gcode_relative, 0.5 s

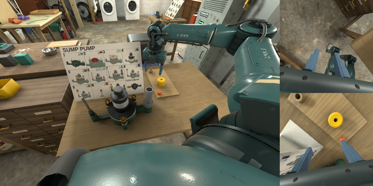R 482 -361 145, 4 -7 -100, -82 -57 1, 74. L 339 391 265, 0 0 -100, 29 -96 0, 36. Base. Head -31 47. Camera 98 -41 486, 59 -35 -73, -51 -86 0

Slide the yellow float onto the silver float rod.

T1 G91 G1 X-3.9 Y-65.8 Z-39.6 A3.7 B2.5 C0.2 S73.7
